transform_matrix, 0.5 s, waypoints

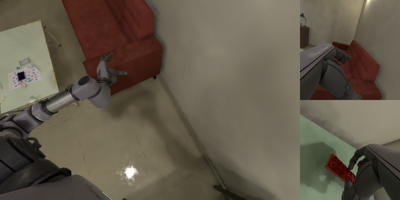R 95 -856 42, -36 -23 -90, 35 -93 9, 14, tips 15 25 108, 23 65 110, 5 44 69, -11 40 61, -27 38 56. L 462 400 246, 83 -5 -56, -23 -94 -25, 96, tips 15 12 123, 26 -106 124, 5 -106 125, -16 -106 122, -40 -102 103. Base. Camera 206 31 832, 30 20 -93, 56 -83 0
right matrix: 0.861 0.355 -0.363 0.095 0.286 -0.930 -0.230 -0.856 -0.420 0.094 -0.903 0.042; gripper: 0.014; thumb: 0.015 0.025 0.108; index: 0.023 0.065 0.110; middle: 0.005 0.044 0.069; ring: -0.011 0.040 0.061; little: -0.027 0.038 0.056
left matrix: 0.514 -0.233 0.826 0.462 -0.338 -0.940 -0.055 0.400 0.789 -0.251 -0.561 0.246; gripper: 0.096; thumb: 0.015 0.012 0.123; index: 0.026 -0.106 0.124; middle: 0.005 -0.106 0.125; ring: -0.016 -0.106 0.122; little: -0.040 -0.102 0.103
base: 0.000 0.000 0.000

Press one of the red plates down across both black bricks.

right matrix: 0.739 0.614 -0.279 0.183 0.532 -0.785 -0.319 -0.767 -0.414 0.088 -0.906 0.055; gripper: 0.000; thumb: 0.015 0.029 0.107; index: 0.023 0.061 0.108; middle: 0.005 0.045 0.065; ring: -0.012 0.042 0.057; little: -0.027 0.039 0.053
left matrix: 0.514 -0.232 0.826 0.462 -0.338 -0.940 -0.053 0.401 0.789 -0.252 -0.561 0.247; index: 0.026 -0.105 0.124
